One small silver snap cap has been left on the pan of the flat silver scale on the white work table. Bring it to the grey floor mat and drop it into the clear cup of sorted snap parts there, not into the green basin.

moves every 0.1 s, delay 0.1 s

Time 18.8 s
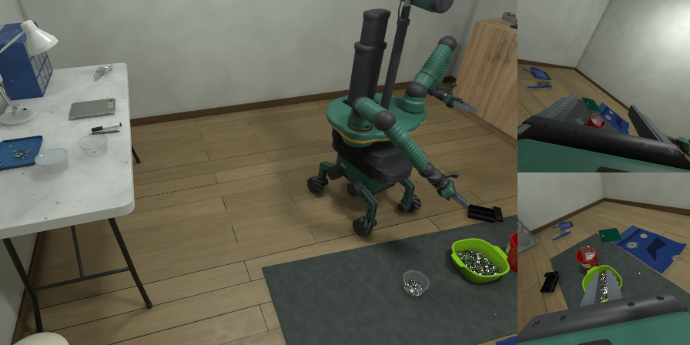C537 R743794582578560482477500403014e636700610 L807751738557511419425467443110e760669776

R500520500e500522500 L499520500e500522500
R499520500e500522500 L499520500e500521500
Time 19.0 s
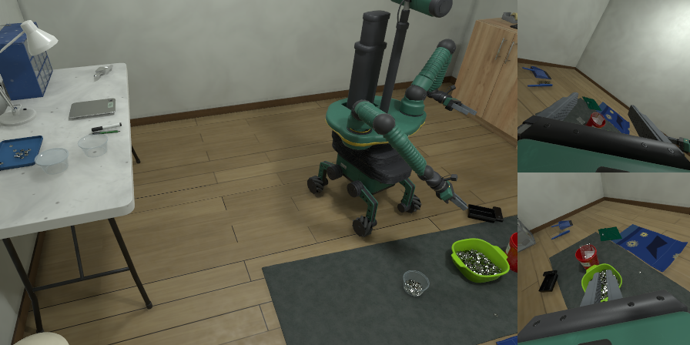C537 R744799582578560482477500403014e636704610 L807756738557511419425467443110e760674776

R499518500e500520500 L499518501e500520500
R499518500e500519500 L500517501e500519499
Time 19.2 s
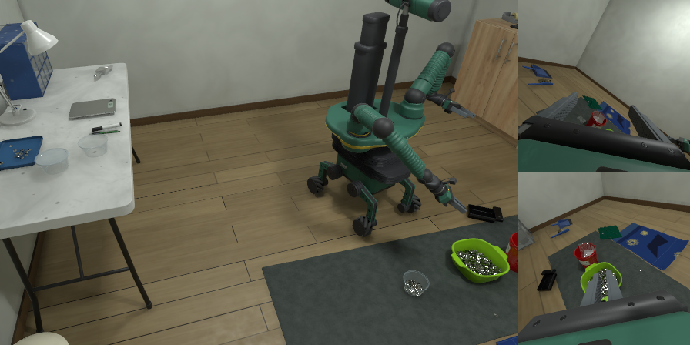C537 R743803582578560482477500403014e636709610 L807760738557511419425467443110e760678776

R499519500e500521500 L500519500e500521500
R500520500e500521500 L499520500e500521500
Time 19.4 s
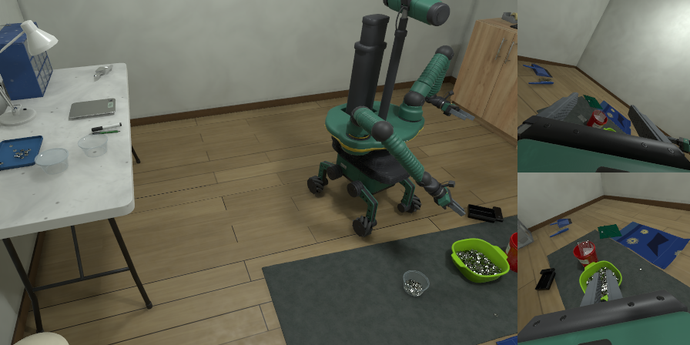C537 R743807582578560482477500403014e636713610 L807764738557511419425467443110e760683776

R500519500e500521500 L499519500e500521500
R500517501e500519500 L499517500e499519499
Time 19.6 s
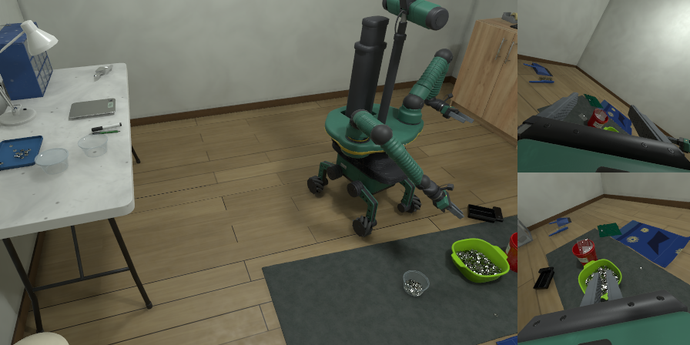C537 R743812582578560482477500403014e636717610 L807769738557511419425467443110e760687776

R499515501e499517501 L499515500e498517498
R499510500e499514501 L499510500e497513497
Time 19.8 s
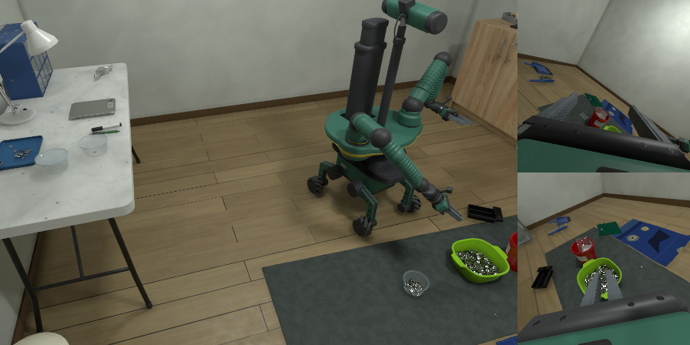C537 R744816582578560482477500403014e636721610 L807773738557511419425467443110e759691775

R499505500 L499505500e498507498
hold
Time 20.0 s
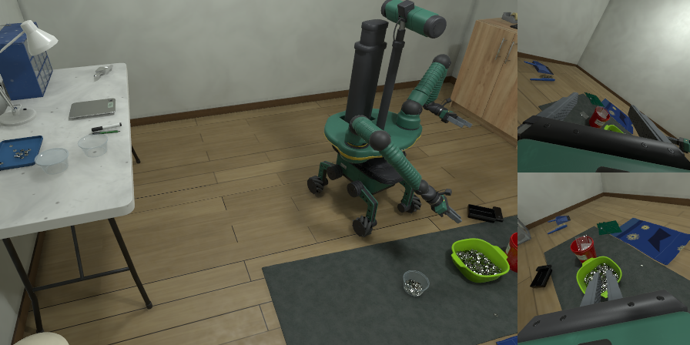C537 R743818582578560482477500403014e636723610 L807775738557511419425468443110e759692775

hold
R495504497500501500500
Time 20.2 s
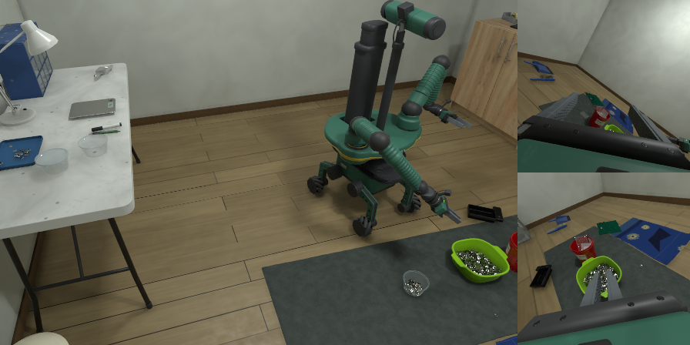C537 R743818582578560482477500403014e636723610 L807775738557511419425467443110e759692775

R489511493500503500500
R480521487500505500500
